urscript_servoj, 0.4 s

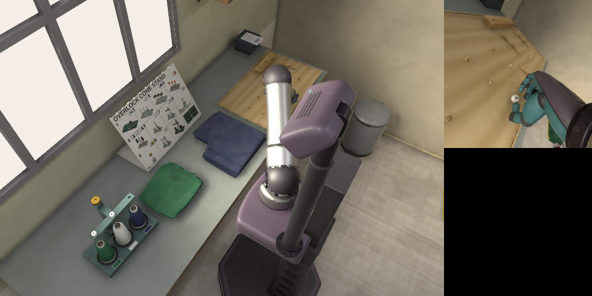R joints 55 61 -17 83 -44 -4 64, 303 -597 23, 2 -7 -100, 21 -97 7, 16, tips 17 25 106, 17 69 107, 6 43 74, -10 40 66, -21 39 60. Torso joints 711. Base. Camera -122 676 1363, 32 -51 -79, -84 -54 1
servoj([0.9683, 1.0733, -0.3048, 1.4472, -0.7696, -0.0742, 1.1202])
rq_move(214)
set_thumb([0.017, 0.025, 0.106])
set_index([0.017, 0.069, 0.107])
set_middle([0.006, 0.043, 0.074])
set_ring([-0.010, 0.040, 0.066])
set_little([-0.021, 0.039, 0.060])
set_torso([0.711])
set_base([0.000, 0.000, 0.0000])

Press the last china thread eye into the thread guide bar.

servoj([0.9526, 1.0999, -0.3297, 1.4393, -0.7501, -0.0945, 1.1246])
rq_move(212)
set_index([0.017, 0.069, 0.108])
set_middle([0.006, 0.043, 0.073])
set_little([-0.021, 0.038, 0.059])
